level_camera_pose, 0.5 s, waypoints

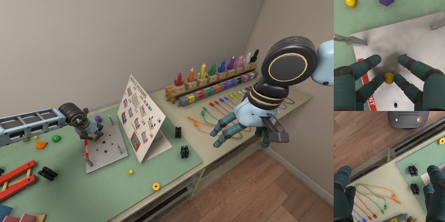R 204 310 220, 0 100 0, -100 0 1, 112, tips 19 -66 131, 19 66 131, -19 66 131, -19 -66 131. L -375 551 416, -9 95 30, 97 2 24, 24, tips 19 20 131, 19 -20 131, -19 -15 132, -19 15 132. Base. Head 0 43. Camera 611, 0 68 73, 100 0 0
R551577305500600500400500501112t500500500i500500500m500500500r500500500 L406638354491595530597502524024t500500500i500500500m500500500r500500500 B500500500 E500500

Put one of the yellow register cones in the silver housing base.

L406640354491595530597502524024m500509497r500491497
